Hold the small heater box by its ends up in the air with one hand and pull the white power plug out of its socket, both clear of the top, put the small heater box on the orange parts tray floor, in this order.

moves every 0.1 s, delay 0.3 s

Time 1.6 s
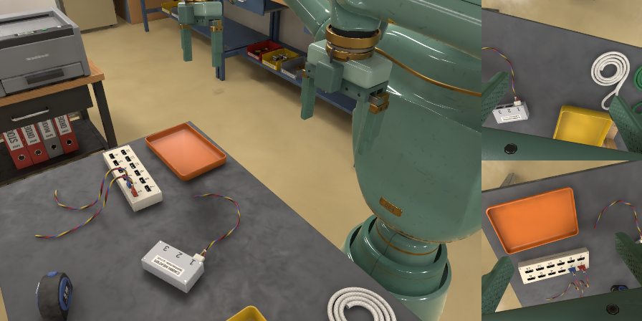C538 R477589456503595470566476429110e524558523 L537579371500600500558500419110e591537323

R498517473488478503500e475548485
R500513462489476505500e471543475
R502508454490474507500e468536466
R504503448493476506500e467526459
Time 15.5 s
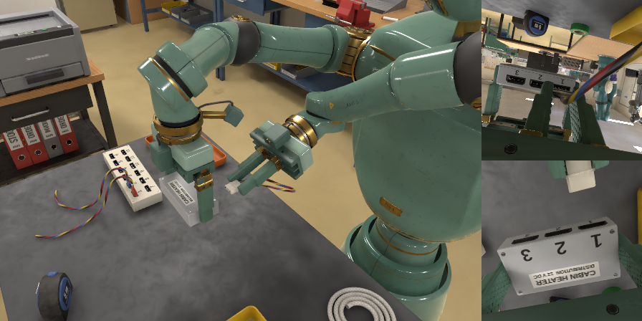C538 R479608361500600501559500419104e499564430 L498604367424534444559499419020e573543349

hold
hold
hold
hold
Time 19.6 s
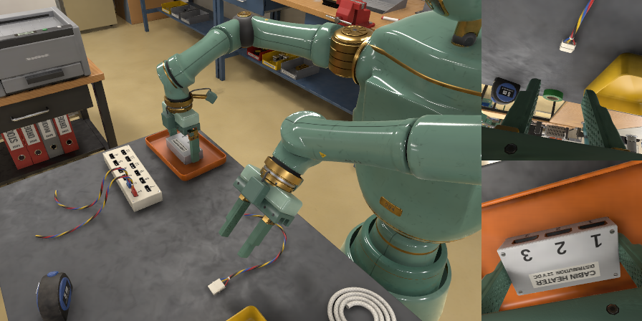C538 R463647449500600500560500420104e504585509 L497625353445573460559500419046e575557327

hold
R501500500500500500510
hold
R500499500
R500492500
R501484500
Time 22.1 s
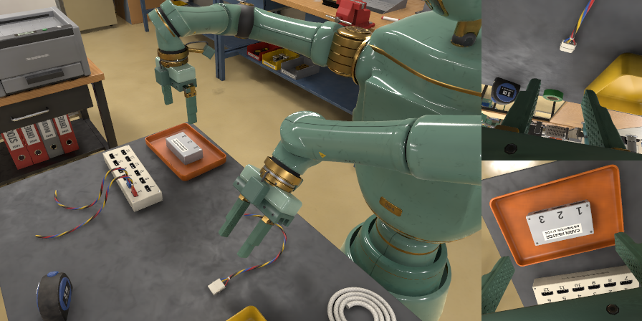C538 R463618449500600500560499420110e503578508 L497625353445573460559500419046e575557327

done
